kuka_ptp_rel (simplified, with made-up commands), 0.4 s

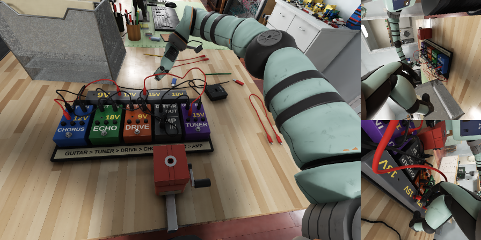R joints 106 47 -107 39 -48 99 -3, 670 -194 126, 44 36 -83, -77 62 -14, 11, tips 14 22 91, 14 56 92, 6 36 62. L joints 135 114 -115 89 -47 84 24, 498 426 300, 73 -23 -64, 29 96 -1, 20, tips 13 -17 91, 14 -62 92, 5 -37 62. Torso joints 164. Base. Head -24 38. Camera 191 -34 482, 55 -33 -77, -40 -91 10

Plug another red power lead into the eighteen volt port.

R: PTP_REL {A1 0.42, A2 -5.75, A3 -3.39, A4 -11.37, A5 -4.60, A6 9.58, A7 -4.86}
R: GRIP(11.2)
L: PTP_REL {A1 0.05, A2 0.08, A3 0.07, A4 0.14, A5 -0.09, A6 -0.03, A7 0.14}
L: GRIP(19.4)
